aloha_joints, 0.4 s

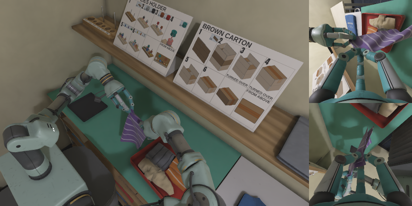R joints 135 41 -115 117 142 -57 -96, 439 -67 323, 18 53 -83, -98 11 -14, 2, tips 0 -7 147, 0 9 145, -10 7 148. L joints 78 36 -36 114 -103 99 167, 432 51 365, 6 -81 -58, -44 50 -75, 0, tips 0 7 148, 5 -2 148, -9 -5 149. Torso joints 294. Base. Camera 47 -437 1043, 53 46 -71, 70 -71 6
[1.354, 0.628, -0.620, 1.986, -1.798, 1.737, 2.917, 0.00, 0.000, 0.007, 0.148, 0.005, -0.002, 0.148, -0.009, -0.005, 0.149, 2.359, 0.720, -2.000, 2.037, 2.471, -0.994, -1.679, 0.01, 0.000, -0.007, 0.147, 0.000, 0.009, 0.145, -0.010, 0.007, 0.148, 0.294, 0.000, 0.000, 0.000]

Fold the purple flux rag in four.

[1.279, 0.531, -0.619, 1.995, -1.813, 1.637, 2.903, 0.30, 0.000, -0.022, 0.127, -0.030, 0.017, 0.115, 0.028, 0.016, 0.116, 2.448, 0.731, -2.047, 1.957, 2.665, -1.287, -1.738, 0.26, 0.000, 0.021, 0.127, -0.026, -0.015, 0.118, 0.025, -0.014, 0.117, 0.294, 0.000, 0.000, 0.000]
